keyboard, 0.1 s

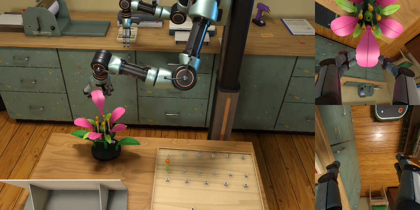R -183 868 1755, 0 100 0, -6 0 -100, 126, tips 0 -75 146, 12 74 147, -12 74 147. L -262 803 1082, -23 92 33, -90 -7 -43, 51, tips 0 34 146, 12 -34 146, -12 -33 146. Base. Camera 1111, 0 62 78, 100 0 0

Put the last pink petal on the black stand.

L> a6 f14 w9 i1 x14
